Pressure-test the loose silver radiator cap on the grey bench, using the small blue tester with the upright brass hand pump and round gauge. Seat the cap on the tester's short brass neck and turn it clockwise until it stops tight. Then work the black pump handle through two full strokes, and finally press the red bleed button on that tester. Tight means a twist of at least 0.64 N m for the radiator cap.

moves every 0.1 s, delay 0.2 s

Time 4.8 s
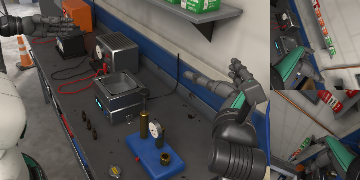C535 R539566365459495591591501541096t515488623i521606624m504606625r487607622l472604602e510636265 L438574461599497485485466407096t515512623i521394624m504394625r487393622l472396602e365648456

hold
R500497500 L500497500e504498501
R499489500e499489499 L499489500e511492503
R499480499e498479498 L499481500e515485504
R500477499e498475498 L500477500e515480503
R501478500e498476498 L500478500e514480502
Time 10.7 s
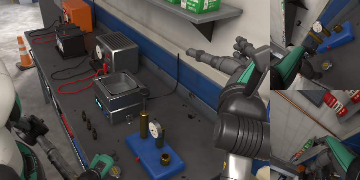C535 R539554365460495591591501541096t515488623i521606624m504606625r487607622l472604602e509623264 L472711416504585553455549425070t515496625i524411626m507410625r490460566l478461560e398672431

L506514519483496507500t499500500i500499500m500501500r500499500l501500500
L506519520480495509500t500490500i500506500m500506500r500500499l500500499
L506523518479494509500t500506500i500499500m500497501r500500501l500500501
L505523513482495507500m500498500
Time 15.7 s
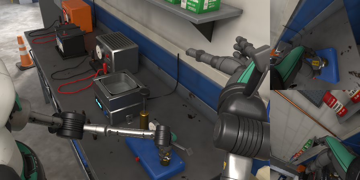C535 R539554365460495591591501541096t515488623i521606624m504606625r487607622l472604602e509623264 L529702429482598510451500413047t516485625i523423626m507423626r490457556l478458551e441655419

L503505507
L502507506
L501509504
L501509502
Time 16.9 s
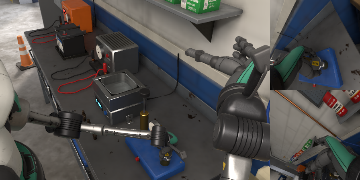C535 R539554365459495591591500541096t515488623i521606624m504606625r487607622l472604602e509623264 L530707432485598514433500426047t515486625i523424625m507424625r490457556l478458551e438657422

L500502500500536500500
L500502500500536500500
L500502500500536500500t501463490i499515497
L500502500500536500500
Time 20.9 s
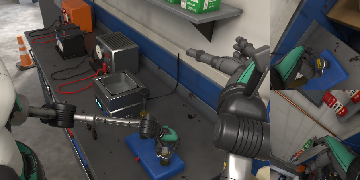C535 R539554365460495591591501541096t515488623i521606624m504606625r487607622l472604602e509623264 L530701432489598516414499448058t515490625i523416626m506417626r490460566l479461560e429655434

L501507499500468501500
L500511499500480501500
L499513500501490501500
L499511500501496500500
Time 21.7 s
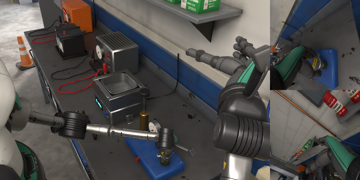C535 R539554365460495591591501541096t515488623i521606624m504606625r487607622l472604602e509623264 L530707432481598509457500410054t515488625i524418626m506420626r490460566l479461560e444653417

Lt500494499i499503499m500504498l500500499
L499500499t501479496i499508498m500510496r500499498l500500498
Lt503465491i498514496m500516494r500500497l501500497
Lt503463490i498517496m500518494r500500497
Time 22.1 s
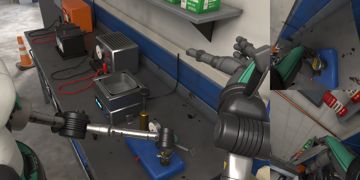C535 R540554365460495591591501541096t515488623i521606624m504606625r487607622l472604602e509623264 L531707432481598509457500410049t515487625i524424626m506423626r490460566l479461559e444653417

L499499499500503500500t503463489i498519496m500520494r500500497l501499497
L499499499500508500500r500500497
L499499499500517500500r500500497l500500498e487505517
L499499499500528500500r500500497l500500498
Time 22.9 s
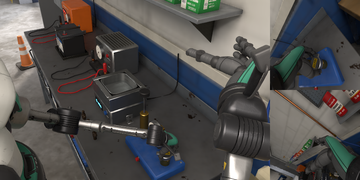C535 R539554365460495591591501541096t515488623i521606624m504606625r487607622l472604602e509623264 L530707432487598516421499438046t517484624i525423625m506423625r490460559l479460554e435656427

L497498500500538499500t500464490r499499499l500499499
L497498501500538499500
L498498501500537499500
L497498501500536499500r500499499l500499499
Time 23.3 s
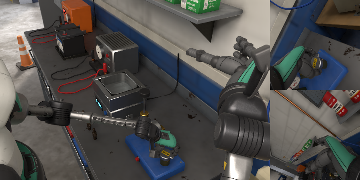C535 R540554365460495591591501541096t515488623i521606624m504606625r487607622l472604602e509623264 L530708432497598521401499490046t517484624i525423626m506423626r490459557l479459552e425655438

L497498500500533499500t495465489i498521495
L498499500500529499500t491466489r500499499
L497499499499524499500
L497499498499520499500t485467490i501523495r500499500
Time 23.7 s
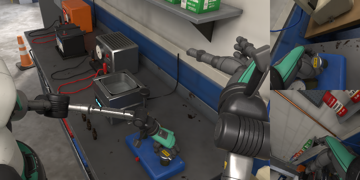C535 R540554365460495591591501541096t515488623i521606624m504606625r487607622l472604602e509623264 L530708433507598520407499537044t526482624i522421626m505424626r490458556l478458551e422651444

L497499498499516499500t483467490i502522495
L497499498500512499500t481467489
L497499498500509499500t480467489
Lt479467489i502522496
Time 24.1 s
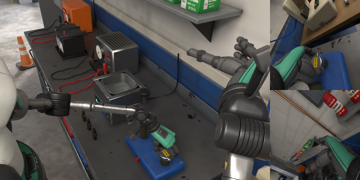C535 R540554365460495591591501541096t515488623i521606624m504606625r487607622l472604602e509623264 L530708433511598517418499557044t527482624i521420626m505424626r490457556l478458551e423649444

hold
hold
L497498497499497499500t491483497i501511499m501510497
L497498497499490499500t501500500i500501500m500501500
L498497497500487499500t502501500i500499500m500499500
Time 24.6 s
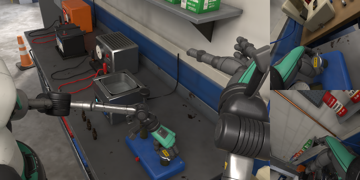C535 R540554365460495591591501541096t515488623i521606624m504606625r487607622l472604602e509623264 L530708433511598517419499559044t527482624i521420626m505424626r490457556l478458551e423649444

L499498498500487499500t503501500i499498500m500499500
L499499499500491500500t502501500i499498500m500499500
L500499501500497500500t501502500i499497500m500499500
Lt496508500i501493500m500494499r500501502l501502502
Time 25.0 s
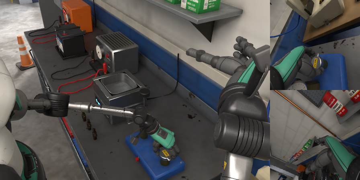C535 R540554365460495591591501541096t515488623i521606624m504606625r487607622l472604602e509623264 L530707432509598519410500544048t527484624i521419626m505422626r490457556l478458551e421650444

L500500501t492507500i502494499m501493498r500502506l500501502
Lt490505500i503497500m501495499r500501505l501502506
Lt492501500i502502500m501499500r500501503l500500504
Lt495500500i501503500m501501500r500500502l500501503
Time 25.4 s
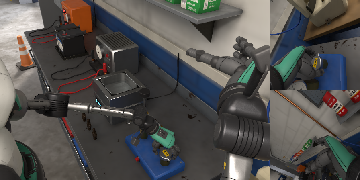C535 R539554365459495591591501541096t515488623i521606624m504606625r487607622l472604602e509623264 L529707432508598519408500539060t524490624i521413626m505416626r490458558l478459552e421650444

L499500499r500500502l500500502
Lr500500502
Lt499500500m500501500r500500502l500500502
Lr500500502
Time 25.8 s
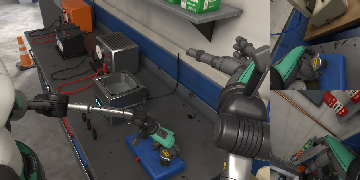C535 R539554365459495591591501541096t515488623i521606624m504606625r487607622l472604602e509623264 L529707432508598519408500540061t516491624i523415625m506415625r490459562l478460557e421650444

L500499500
L500497500r500500502l501500501
L500493500r500501501
L499484500t500494500i500506500m500505500l501501501
L497472500t500488500i500512500m500511500
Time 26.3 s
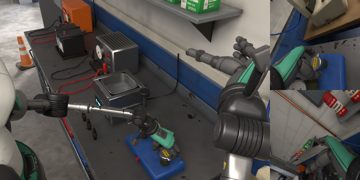C535 R539554365460495591591501541096t515488623i521606624m504606625r487607622l472604602e509623264 L529707432508598519408500540060t515491624i523415625m506416625r490459565l478460559e421650444

L494459501499498498500t500488500i500512500m500512500e492486514
L491449503499495495500t500489500i500512500m500512500
L487444507498491490500t500491500i500510500m500510500
L484443511497486485500t500492500i500505500m500505500
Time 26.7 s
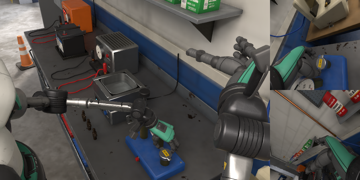C535 R540554365459495591591501541096t515488623i521606624m504606625r487607622l472604602e509623264 L528696432509598519408501538041t515482624i523425625m506425625r490460566l479461560e419647448

L483444515496482481500t500498500i500504500m500504500
L482445519495481479500t500497500
L481448524495480478500t500496499i500504499m500504499l500500499
L481451529496480478500t500499500i500501500m500501500l500499500
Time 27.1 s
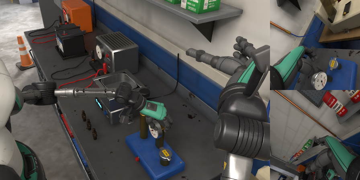C535 R539554365459495591591501541096t515488623i521606624m504606625r487607622l472604602e509623264 L523671436526595519405523520024t515473624i523434625m506434625r490460566l479461560e407643455

L480456535496480478500t500496499i500502499m500502499
L479463540495480478500t500501501i500499501m500499501
L479474544496481480500
L481485546497483482500l500501500e473503496
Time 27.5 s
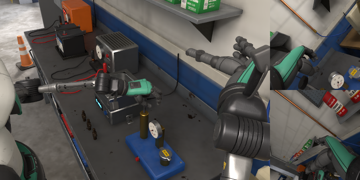C535 R539554365459495591591501541096t515488623i521606624m504606625r487607622l472604602e509623264 L515649449550583524416553490019t515471624i523436625m506436625r490460566l479461560e391642457

L485494540498487487500
L490501529499493492500
L495503517500496496500
L498502507500498499500
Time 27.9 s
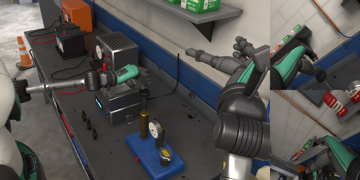C535 R539554365459495591591501541096t515488623i521606624m504606625r487607622l472604602e509623264 L508641467563570533437571469021t515471625i523436626m506435626r490460566l479461560e380643456

hold
hold
hold
Lt504498500i501495500m500499500
Lt528485496i502479501m500488503r500500505l500500501
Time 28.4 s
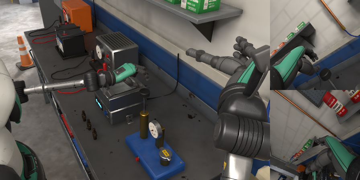C535 R539554365459495591591501541096t515488623i521606624m504606625r487607622l472604602e509623264 L507642471564568535440573467021t515472625i523436626m506435626r490460566l479461560e378644455

Lt546467484i503445491m500457503r498491535l500500514
Lt546450468i502434477m499427488r494449554l492477540
Lt521443457i501449475m498431478r492405533l481434537
Lt497454463i500474481r494404498l481422514
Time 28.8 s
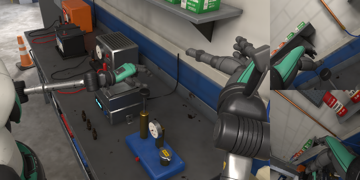C535 R539554365459495591591501541096t515488623i521606624m504606625r487607622l472604602e509623264 L507642471564568535440573467033t552452618i526399625m506409631r490460587l479462568e378644455

Lt491474478m499484488r498441477l486441490
Lt494492494i499500501m499497497l497479488
Lt499507506i493522517m499522514r500504503l499496497
Lt493521513i490555527m499569515r502544521l503520510
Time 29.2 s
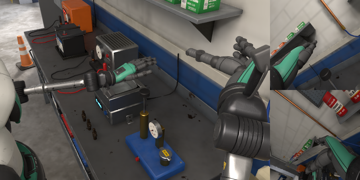C535 R539554365460495591591501541096t515488623i521606624m504606625r487607622l472604602e509623264 L507642471564568535440573467028t561399576i527360601m505352608r482358601l459384592e378644455

Lt482535512i493579521m501597483r506589505l512560506
Lt469543502i498571506m502579455r507591466l517573481
Lt469537492i500542497m502537452r505558447l514554459
Lt480523493i500515497l509521462
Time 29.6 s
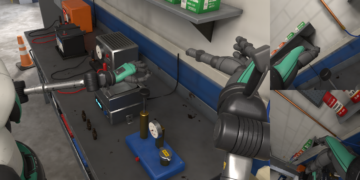C535 R539554365459495591591501541096t515488623i521606624m504606625r487607622l472604602e509623264 L507642471564568535440573467000t548424589i517423629m505438612r487424617l467424603e378644455

Lt489512495i500501500m501501492
Lt492507496i499493502r500500496
L500504500t492505497i498492502l500500498
L500511500t495504496i498492501r500500499
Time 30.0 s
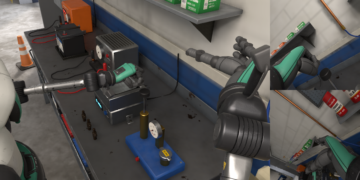C535 R539554365459495591591501541096t515488623i521606624m504606625r487607622l472604602e509623264 L507642471564568535440573467000t530448586i518459622m506456575r490460568l478461562e378644455

L500523500t497502498i499497501
L501536500t499502499i499499499
L501544500t498501498
L500546500i500502499e497523483
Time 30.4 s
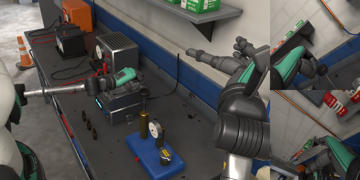C535 R539554365459495591591501541096t515488623i521606624m504606625r487607622l472604602e509623264 L507649471564568535440573467000t523456583i517450625m506456574r490460566l477461560e377646454

L500545500i500502500e498521483
L500543501e499521483
L501537502t499499499i501505499e500518485
L502529502i501507498e501513489
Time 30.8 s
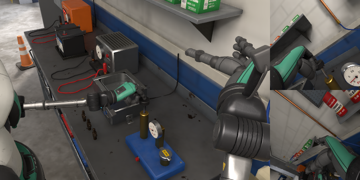C535 R539554364459495591591500541096t515488623i521606624m504606625r487607622l472604602e509623264 L506666470565568535441574468000t522457581i516448626m506457574r490460566l478461560e376656447

L502519503i501509497e502507493
L502517503i502511497e502504496
L504511504i502513496e502500500
L504502504i503515495e502495506
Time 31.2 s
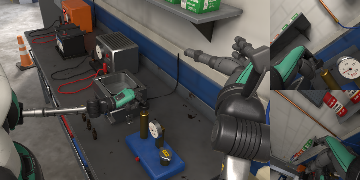C535 R538553364459495591591500541096t515488623i521606624m504606625r487607622l472604602e509623264 L506672470566567536441575468000t521456580i516443627m506457574r490460566l478461560e375661443

L504486504i503516495e502487513
L502466503i502515495e502478519
L500457500i502514495e502474521
L500458499i502510496e503476518
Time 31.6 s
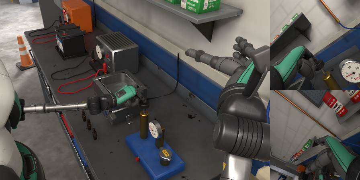C535 R539554365460495591591501541096t515488623i521606624m504606625r487607622l472604602e509623264 L507666471565568535441574468000t521456580i517449625m506457574r490460566l478461560e376658445

L499466498e503481513
L499475499i501507497
L500491500i500502499
L501508501i499500500
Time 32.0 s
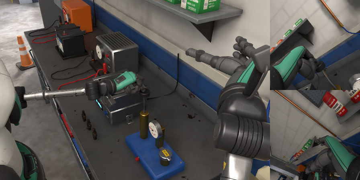C535 R539554365459495591591501541096t515488623i521606624m504606625r487607622l472604602e509623264 L507650471564568535440573467000t521457580i519457623m506457574r490460566l478461560e377649453

L501526501i500499501
L500541500i499499501
L499549500i500498501
L500549501i499497501e499524481
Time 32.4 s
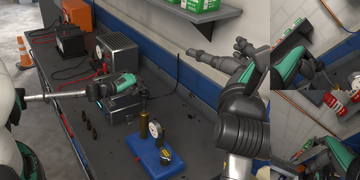C535 R539554365460495591591501541096t515488623i521606624m504606625r487607622l472604602e509623264 L507656471564568535440573467000t521456580i518456623m506457574r490460566l478461560e377650452

L501542502i500498501e500519484
L502532503i500499500e501514487
L502522503e502509491
L503519504i500504499e502506495
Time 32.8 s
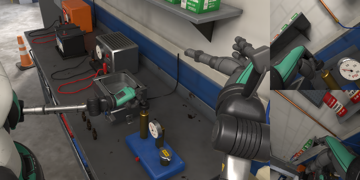C535 R539554364460495591591500541096t515488623i521606624m504606625r487607622l472604602e509623264 L506671470565567535441574468000t521456580i517449626m506457574r490460566l478461560e376659445

L504513505i500505499e502501500
L504503505e502495505
L505487505i501507498e502487512
L504467504i501508498e503479519
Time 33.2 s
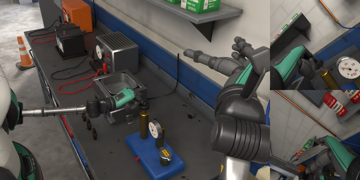C535 R538553364459495591591500541096t515488623i521606624m504606625r487607622l472604602e509623264 L506671470566567536441575468000t521456580i516445627m506457574r490460566l478461560e375660443

L501458502i501508497e503475520
L500458500e503476518
L500465500
L500477500
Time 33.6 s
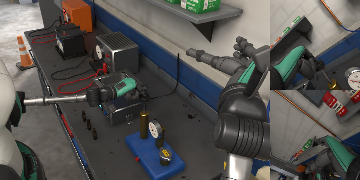C535 R540554365459495591591501541096t515488623i521606624m504606625r487607622l472604602e509623264 L507657471564568535440573467000t521456580i517452625m506457574r490460566l478461560e376652450

L500486500i500501500
Li499497501
hold
Li500498501
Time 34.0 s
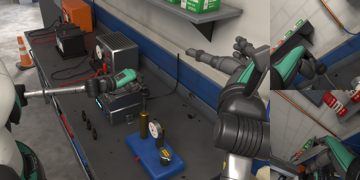C535 R539554365459495591591501541096t515488623i521606624m504606625r487607622l472604602e509623264 L507648471564568535440573467000t521456580i518456623m506457574r490460566l478461560e377647454

Li500498501
hold
hold
L500499500
L501499500
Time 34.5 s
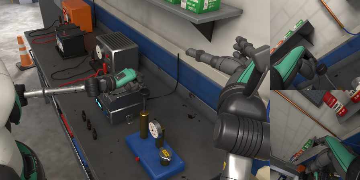C535 R539554365459495591591501541096t515488623i521606624m504606625r487607622l472604602e509623264 L507648471564568535440573467000t521456580i518453624m506457574r490460566l478461560e377647454

hold
hold
hold
L495500497
L489501493
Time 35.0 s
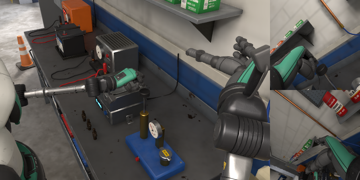C535 R539554365460495591591501541096t515488623i521606624m504606625r487607622l472604602e509623264 L507648471564568535440573467000t521456580i518453624m506457574r490460566l478461560e377647454

L483506486500501499500
L478513479501501499500
L475522473501501499500e474503489
L476531470501501499500e474509484
